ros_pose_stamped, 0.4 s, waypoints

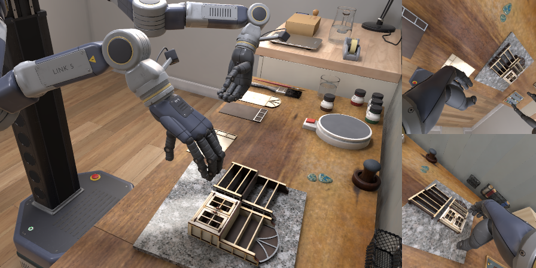R 660 -239 164, 4 -1 -100, 100 4 4, 81, tips 15 -1 125, 21 95 125, 4 94 125, -13 95 122, -27 94 107. L 603 73 175, -13 -96 -23, -16 -21 96, 25, tips 15 -27 125, 21 -67 126, 4 -67 126, -12 -67 122, -27 -69 109. Camera 891 -687 548, -36 76 -54, 89 46 5
right_pose: {position: {x: 0.6601, y: -0.2386, z: 0.1644}, orientation: {x: 0.693, y: 0.721, z: 0.013, w: 0.019}}
right_gripper: {position: 0.0811}
right_thumb: {thumb_x: 0.0150, thumb_y: -0.0015, thumb_z: 0.1248}
right_index: {index_x: 0.0210, index_y: 0.0948, index_z: 0.1254}
right_middle: {middle_x: 0.0043, middle_y: 0.0943, middle_z: 0.1251}
right_ring: {ring_x: -0.0126, ring_y: 0.0955, ring_z: 0.1217}
right_little: {little_x: -0.0275, little_y: 0.0936, little_z: 0.1071}
left_pose: {position: {x: 0.6026, y: 0.0728, z: 0.1754}, orientation: {x: 0.778, y: -0.105, z: 0.000, w: 0.620}}
left_gripper: {position: 0.0249}
left_thumb: {thumb_x: 0.0152, thumb_y: -0.0268, thumb_z: 0.1246}
left_index: {index_x: 0.0206, index_y: -0.0667, index_z: 0.1258}
left_middle: {middle_x: 0.0042, middle_y: -0.0668, middle_z: 0.1258}
left_ring: {ring_x: -0.0124, ring_y: -0.0669, ring_z: 0.1216}
left_little: {little_x: -0.0272, little_y: -0.0687, little_z: 0.1088}

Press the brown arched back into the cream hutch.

right_pose: {position: {x: 0.6493, y: -0.2415, z: 0.1771}, orientation: {x: 0.692, y: 0.721, z: 0.010, w: 0.015}}
right_gripper: {position: 0.0814}
right_index: {index_x: 0.0209, index_y: 0.0950, index_z: 0.1254}
right_middle: {middle_x: 0.0043, middle_y: 0.0945, middle_z: 0.1251}
right_ring: {ring_x: -0.0126, ring_y: 0.0958, ring_z: 0.1216}
right_little: {little_x: -0.0275, little_y: 0.0938, little_z: 0.1071}
left_pose: {position: {x: 0.6030, y: 0.0730, z: 0.1752}, orientation: {x: 0.778, y: -0.105, z: 0.000, w: 0.619}}
left_gripper: {position: 0.0251}
left_thumb: {thumb_x: 0.0154, thumb_y: -0.0269, thumb_z: 0.1246}
left_index: {index_x: 0.0206, index_y: -0.0666, index_z: 0.1258}
left_ring: {ring_x: -0.0122, ring_y: -0.0675, ring_z: 0.1217}
left_little: {little_x: -0.0271, little_y: -0.0684, little_z: 0.1095}
